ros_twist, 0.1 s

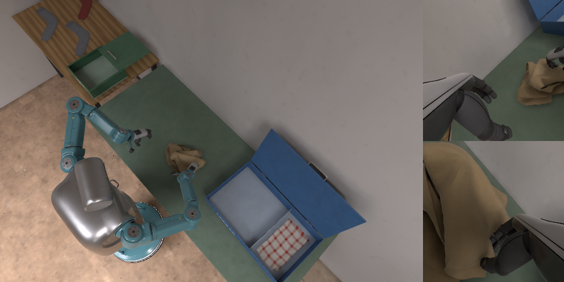R 557 -98 21, 3 1 -100, 97 26 3, 25, tips 15 26 125, 21 69 126, 4 63 126. L 420 170 292, 0 0 -100, -100 0 0, 60, tips 15 -9 125, 21 -84 126, 4 -84 125. Base. Camera 186 -545 1827, 31 26 -91, 72 -69 4

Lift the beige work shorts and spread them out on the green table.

right_twist: {linear: {x: 0.000, y: 0.000, z: 0.000}, angular: {x: 0.00, y: 0.00, z: 0.00}}
right_gripper: {position: 0.014}
right_thumb: {thumb_x: 0.000, thumb_y: 0.009, thumb_z: 0.000}
right_index: {index_x: 0.000, index_y: -0.021, index_z: 0.002}
right_middle: {middle_x: 0.000, middle_y: -0.019, middle_z: 0.001}
left_twist: {linear: {x: 0.000, y: 0.000, z: 0.000}, angular: {x: 0.00, y: 0.00, z: 0.00}}
left_gripper: {position: 0.060}
left_thumb: {thumb_x: 0.000, thumb_y: 0.000, thumb_z: 0.000}
left_index: {index_x: 0.000, index_y: 0.000, index_z: 0.000}
left_middle: {middle_x: 0.000, middle_y: 0.000, middle_z: 0.000}
cmd_vel: {linear: {x: 0.000, y: 0.000}, angular: {z: 0.00}}
